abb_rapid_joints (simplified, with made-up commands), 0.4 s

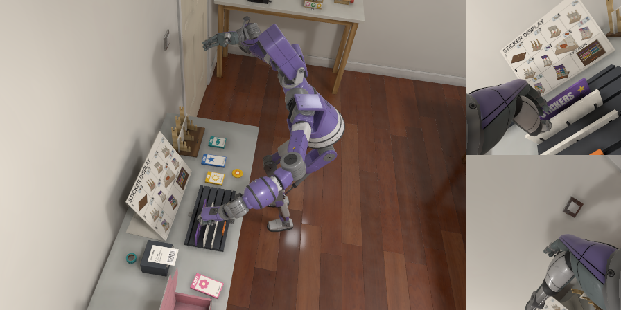R joints 97 58 -16 140 -121 82 -28, 459 -152 530, 58 81 6, 79 -54 -29, 96, tips 15 -12 123, 21 106 124, 4 106 125, -13 107 122. L joints 122 75 -115 54 143 -44 -61, 536 574 104, 11 -4 -99, -95 27 -12, 17, tips 15 -31 124, 24 -63 125, 7 -63 126, -10 -40 66. Torso joints 405. Base. Camera 604 1532 1675, -11 -65 -76, -99 10 5
T_ROB_R: MoveAbsJ [96.9,57.9,-16.4,140.3,-120.9,81.9,-28.4], v10, fine, tool0;
T_ROB_R: g_MoveTo 96.0;
T_ROB_R: Set_thumb [14.9,-12.0,123.1];
T_ROB_R: Set_index [21.1,105.6,124.2];
T_ROB_R: Set_middle [3.9,106.3,125.3];
T_ROB_R: Set_ring [-12.5,106.7,121.6];
T_ROB_L: MoveAbsJ [122.1,75.5,-115.3,54.2,143.3,-44.3,-61.1], v10, fine, tool0;
T_ROB_L: g_MoveTo 17.0;
T_ROB_L: Set_thumb [15.0,-30.9,124.2];
T_ROB_L: Set_index [23.7,-62.8,125.1];
T_ROB_L: Set_middle [6.8,-63.0,125.6];
T_ROB_L: Set_ring [-9.8,-40.0,65.7];
Set_torso [405.0];
Set_base [0.0,0.0,0.0];

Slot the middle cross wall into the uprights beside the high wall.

T_ROB_R: MoveAbsJ [96.8,57.9,-16.4,140.3,-120.9,81.9,-28.4], v10, fine, tool0;
T_ROB_L: MoveAbsJ [121.4,75.4,-114.8,54.1,144.0,-43.5,-62.0], v10, fine, tool0;
T_ROB_L: g_MoveTo 17.1;
T_ROB_L: Set_thumb [15.0,-30.6,124.7];
T_ROB_L: Set_middle [6.7,-63.1,125.6];
T_ROB_L: Set_ring [-9.8,-39.9,65.7];
Set_base [0.0,-0.1,0.0];
